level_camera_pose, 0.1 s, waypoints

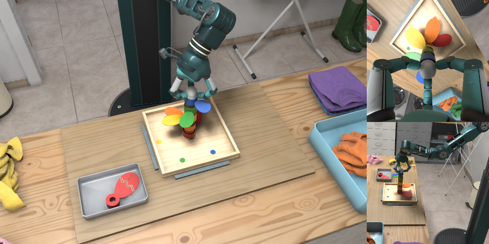R 43 736 684, 0 100 0, 83 0 56, 33, tips 0 -25 136, 22 13 136, -21 12 136. Camera 966, 2 78 62, 100 -3 0
R511684421500600500583500556033t500500500i500500500m500500500

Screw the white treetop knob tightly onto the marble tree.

R511684421499600500579501561033t500500499
